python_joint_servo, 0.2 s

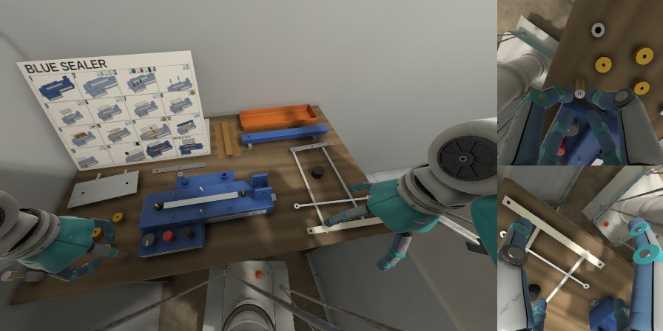R joints -15 1 -15 121 -3 -107 -81, 243 -232 121, 0 -1 -100, 0 100 -1, 126, tips 0 -73 123, 72 0 123, 0 72 123, -72 0 123. L joints -23 17 -15 120 11 -95 -86, 198 295 81, -1 0 -100, 17 99 0, 24, tips 0 19 123, 19 0 123, 0 -19 123, -19 0 123. Torso joints 650. Base. Head 0 55. Camera 147 0 453, 57 0 -82, 0 -100 0
right.servo_j([-0.269, 0.010, -0.260, 2.119, -0.059, -1.868, -1.414])
right.gripper.move(0.126)
right.move_thumb(0.000, -0.073, 0.123)
right.move_index(0.072, 0.000, 0.123)
right.move_middle(0.000, 0.072, 0.123)
right.move_ring(-0.072, 0.000, 0.123)
left.servo_j([-0.395, 0.291, -0.255, 2.102, 0.186, -1.660, -1.493])
left.gripper.move(0.024)
left.move_thumb(0.000, 0.019, 0.123)
left.move_index(0.019, 0.000, 0.123)
left.move_middle(0.000, -0.019, 0.123)
left.move_ring(-0.019, 0.000, 0.123)
torso.move(0.650)
base.move(0.000, 0.000, 0.000)
head.move(-0.001, 0.960)

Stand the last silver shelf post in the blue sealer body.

left.servo_j([-0.391, 0.287, -0.267, 2.056, 0.177, -1.618, -1.492])
left.gripper.move(0.025)
left.move_thumb(0.000, 0.019, 0.124)
left.move_index(0.019, 0.000, 0.124)
left.move_middle(0.000, -0.019, 0.124)
